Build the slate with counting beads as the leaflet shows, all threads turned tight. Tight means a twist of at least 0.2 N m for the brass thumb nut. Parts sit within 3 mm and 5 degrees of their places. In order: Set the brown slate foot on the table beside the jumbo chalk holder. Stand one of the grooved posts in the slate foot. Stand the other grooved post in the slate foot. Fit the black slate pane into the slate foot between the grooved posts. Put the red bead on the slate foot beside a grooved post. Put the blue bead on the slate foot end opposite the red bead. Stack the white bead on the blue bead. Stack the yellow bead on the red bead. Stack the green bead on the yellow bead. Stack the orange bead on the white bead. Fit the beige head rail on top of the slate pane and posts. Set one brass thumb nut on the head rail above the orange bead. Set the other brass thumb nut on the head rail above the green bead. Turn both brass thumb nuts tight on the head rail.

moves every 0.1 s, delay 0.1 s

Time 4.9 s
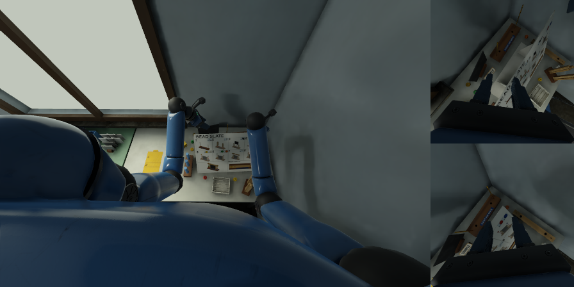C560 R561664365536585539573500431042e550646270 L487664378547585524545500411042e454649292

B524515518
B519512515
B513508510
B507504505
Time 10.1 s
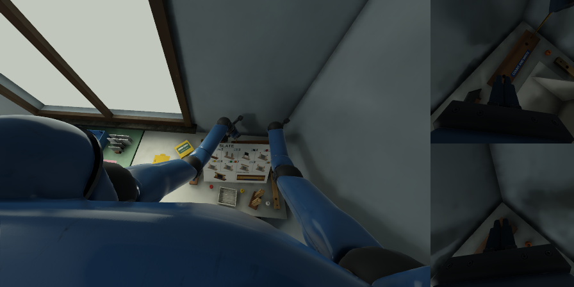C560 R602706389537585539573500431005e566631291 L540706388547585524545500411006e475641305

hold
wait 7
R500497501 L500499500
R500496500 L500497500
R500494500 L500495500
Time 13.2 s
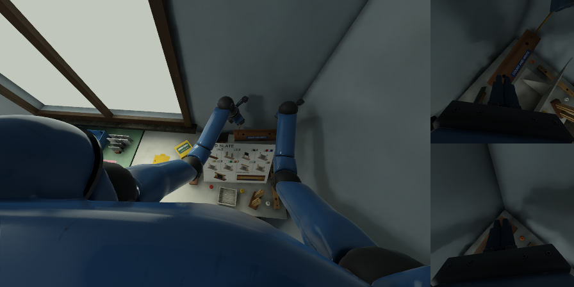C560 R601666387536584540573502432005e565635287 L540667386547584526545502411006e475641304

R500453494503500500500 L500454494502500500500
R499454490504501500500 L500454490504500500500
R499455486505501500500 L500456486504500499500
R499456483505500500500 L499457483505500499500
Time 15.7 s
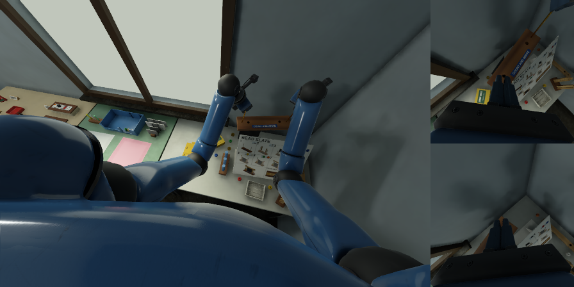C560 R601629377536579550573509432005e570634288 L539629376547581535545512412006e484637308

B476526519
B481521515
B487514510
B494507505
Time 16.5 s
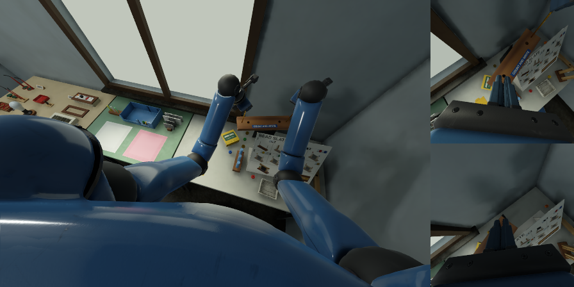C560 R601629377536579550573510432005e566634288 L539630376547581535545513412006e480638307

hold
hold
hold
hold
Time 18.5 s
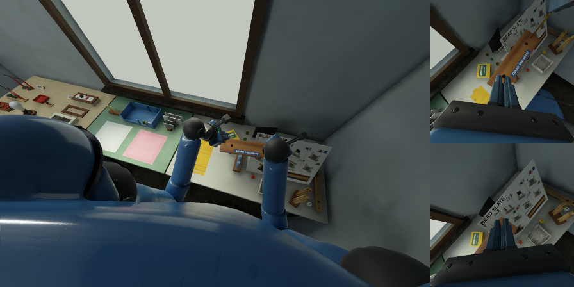C560 R574646332547573550557518420005e554653243 L513646343555576534526523406006e456653271

R474528461498506501500 L478528475498506501500
R475529462498506501500 L479529475498506501500
R477530465498506501500 L481530477497506501500
R479531470496505501500 L483532481496506501500
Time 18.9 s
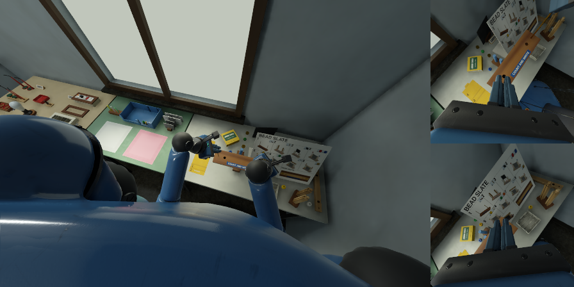C560 R563659315551575542549515414005e557654226 L504659333557578526517520403006e448653254

R483534479494504502500 L486535488495505502500
R486538487493504503500 L490538495493504503500
R490539493493504503500 L494539501492504503500
R493538497493503503500 L496538504493503503500
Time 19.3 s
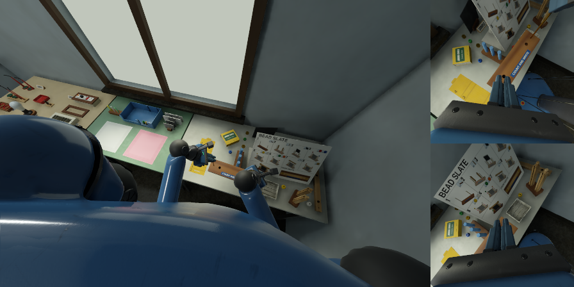C560 R556675307552580532542509410005e561653221 L498675328557581514509511401006e448652246

R496536501494502503500 L498536505494502503500
R498533502496501502500 L500533505496501502500
R500530503497500501500 L501531504497500502500
R501528504498500501500 L502529504498500501500
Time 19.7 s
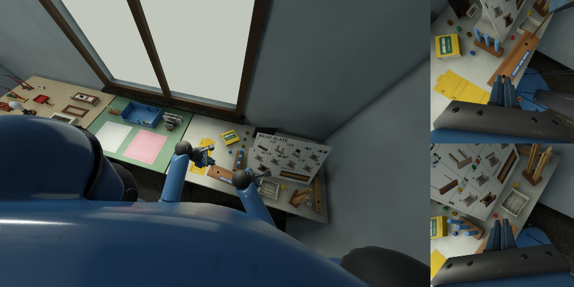C560 R555691307550584523539502408005e560653221 L498691330554584506506503400006e449653249

R501526505498500501500 L502527505498500501500
R501523505 L501524504498500501500
R500518503499499501500 L501518503
R500513501 L500513501499500501500
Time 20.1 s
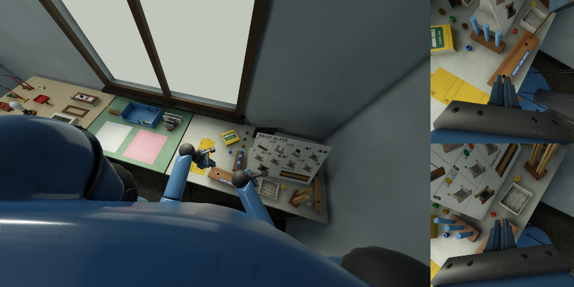C560 R556703309549585521539500408005e559653223 L498703332554584504506500400006e449653252

R499508500 L500508500
R499504500 L500505499
R499501500 L500502499
hold
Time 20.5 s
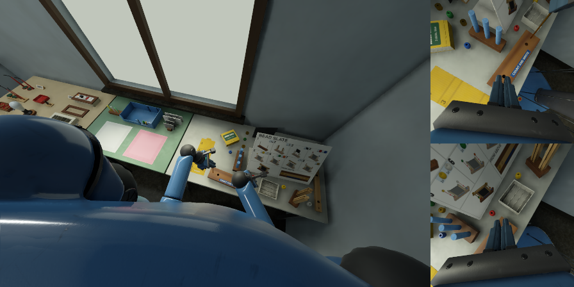C560 R556707309548585521540500408005e559653223 L498706333553585503506500400006e450653253

hold
R500499500
hold
hold
hold
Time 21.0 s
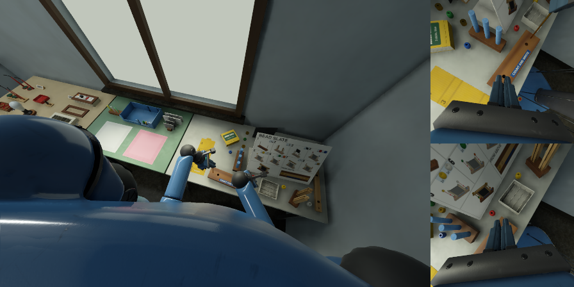C560 R556706309548585521540500408005e559653223 L499706333553585503506500400006e450653253

R500500500500500500526 L500501500500500500526
hold
hold
hold
hold
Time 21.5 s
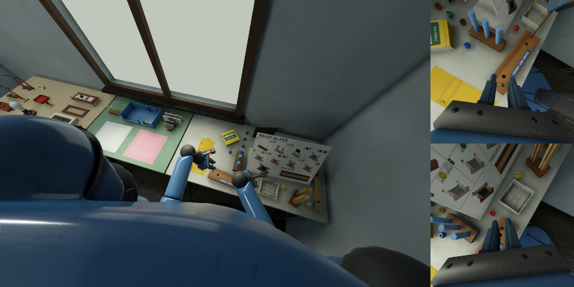C560 R556707309548585521540500408022e559653224 L498707333553585503506500400031e450653253

hold
hold
R499497500 L499496500
R498493500 L498491500
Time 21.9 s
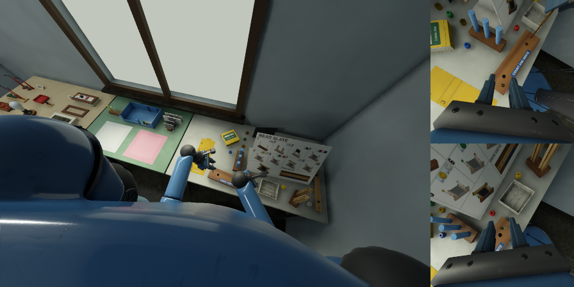C560 R556706309548585521540500408031e559653223 L498707333553585503506500400032e450653253

R496484499 L495482500
R495476497500501500507 L493474501500499500500
R501473495500504500500 L492466506500496500500
R511476492500507499500 L491461512500492500500
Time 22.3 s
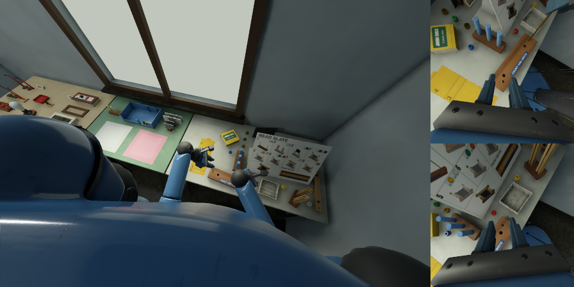C560 R554698308548585520538500408031e559653224 L496697333553585504507500400032e450653252

R527485489500513499500 L490458521500485500500
R541494487500519500500 L489458528500479500500
R550499486500522500500 L489457534501476499500
R554503485500524500500 L489457536501475499500
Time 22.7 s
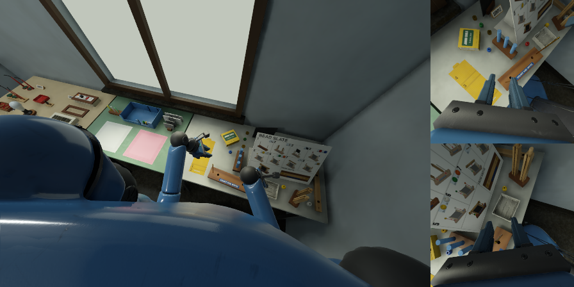C560 R568693304552585509517500401038e558653222 L491679343551584518532501405032e451654257

R556504484500525499500 L489456537501474499500
R556504483500525499500 L488456537501474499500
R555504483500525499500 L489459534501475498500
R555504484500525499500 L490464529501478498500
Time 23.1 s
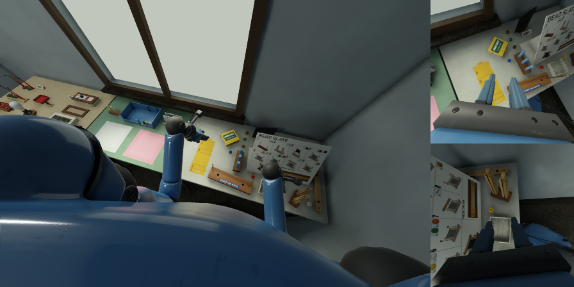C560 R592695296551585490480500402038e555653223 L486660360541583537566501425032e453654269

R554505484500525499500 L493474521501484499500
R553505484500524499500 L496483513501490500500
R544503486500520500500 L498492506500495500500
R534502489500516500500 L499497502
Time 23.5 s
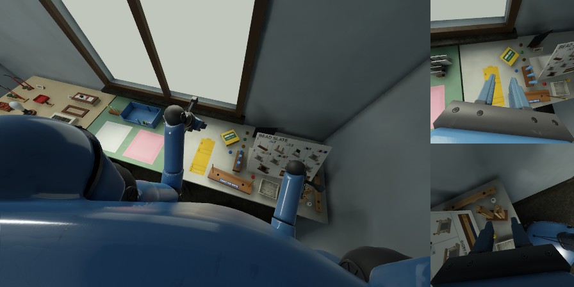C560 R615697289545585472446500416038e555654232 L483649367534582546581500441032e454652279

R521501493500510499500
R510500496499505499500
R504500498
hold
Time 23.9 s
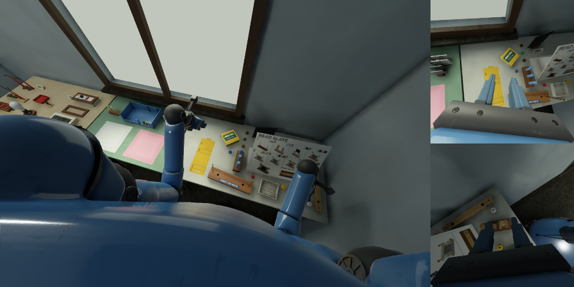C560 R623697287540585466435500424038e558654238 L483649368533582546581500441032e454652280

hold
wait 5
R500500499
hold
hold
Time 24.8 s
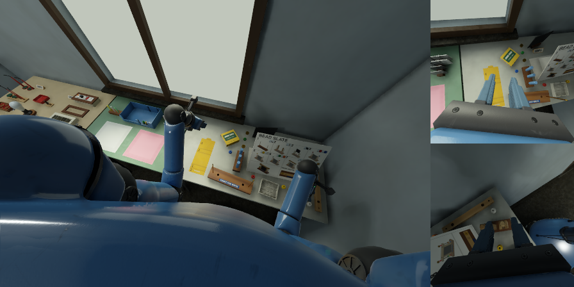C560 R623697286541585466435500424038e558654238 L483649368534582546581500441032e454652280

R501502499
R502504499
R502508498
R503513498
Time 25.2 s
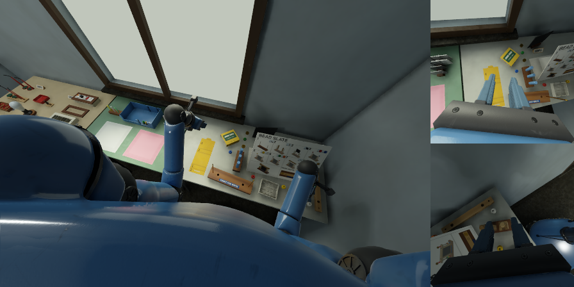C560 R623699286541585466435500424038e558654238 L483649368534582546581500441032e454652280

R502518499501500500500
R501521499
R500520499
R500517500
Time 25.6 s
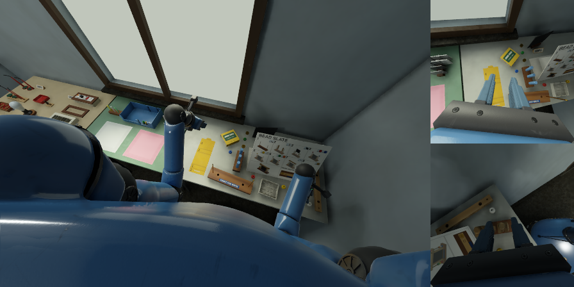C560 R624707285541585466435500424038e558654237 L483649368534582546581500441032e454652280

R500512501
R500507500
R500503500
hold
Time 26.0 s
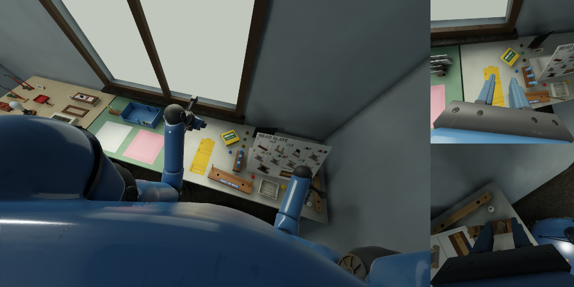C560 R624712285541585466435501424038e558654238 L483649368533582546581500441032e454652280

hold
R500500500500500500461
hold
hold
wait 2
